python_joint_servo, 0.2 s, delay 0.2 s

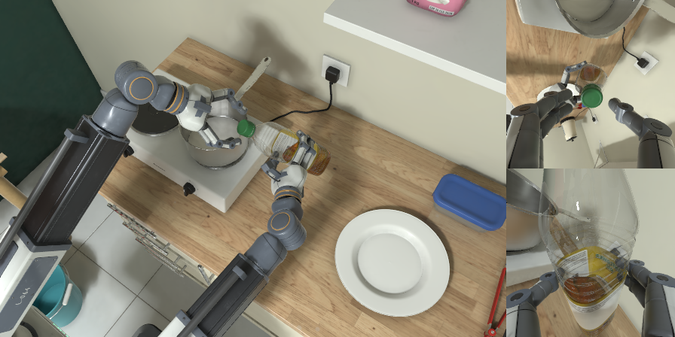R joints 8 97 131 64 -44 -19, 797 -119 178, 83 51 -22, 51 -55 66, 74, tips 0 -46 145, 12 43 146, -12 47 147. L joints -10 121 220 23 -84 -158, 712 -38 309, 48 -48 -74, 88 25 41, 52, tips 0 35 145, 12 -34 146, -12 -34 146. Torso joints 566. Camera 307 -434 1067, 38 34 -86, 57 -82 -7
right.servo_j([0.134, 1.691, 0.131, 1.111, -0.760, -0.326])
right.gripper.move(0.074)
right.move_thumb(0.000, -0.046, 0.145)
right.move_index(0.012, 0.043, 0.146)
right.move_middle(-0.012, 0.047, 0.147)
left.servo_j([-0.166, 2.103, 0.220, 0.404, -1.472, -2.749])
left.gripper.move(0.052)
left.move_thumb(0.000, 0.035, 0.145)
left.move_index(0.012, -0.034, 0.146)
left.move_middle(-0.012, -0.034, 0.146)
torso.move(0.566)

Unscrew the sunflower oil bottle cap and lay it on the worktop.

right.servo_j([0.134, 1.692, 0.131, 1.112, -0.760, -0.329])
right.gripper.move(0.060)
right.move_thumb(0.000, -0.013, 0.139)
right.move_index(0.012, 0.015, 0.142)
right.move_middle(-0.012, 0.018, 0.143)
left.servo_j([-0.181, 2.076, 0.221, 0.395, -1.437, -2.748])
left.gripper.move(0.038)
left.move_thumb(0.000, 0.031, 0.145)
left.move_index(0.012, -0.030, 0.146)
left.move_middle(-0.012, -0.030, 0.146)
